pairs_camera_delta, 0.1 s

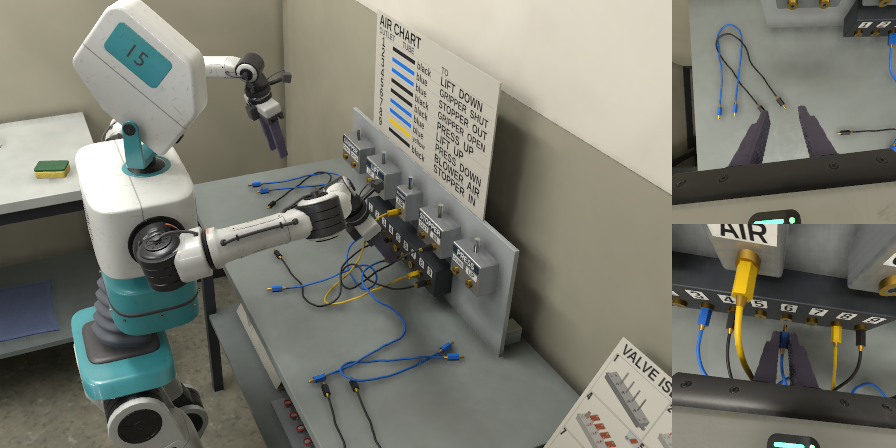R 137 82 1942, 50 61 62, 38 48 -79, 14. L -161 -209 2117, 23 75 62, 51 45 -73, 45. Base. Camera 2010, 1 -85 -52

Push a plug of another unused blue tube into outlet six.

R: position x=+2 y=+0 z=+1 rotation rx=+0.1 ry=+0.0 rz=+0.0 grip=-14 | L: position x=+0 y=+0 z=+0
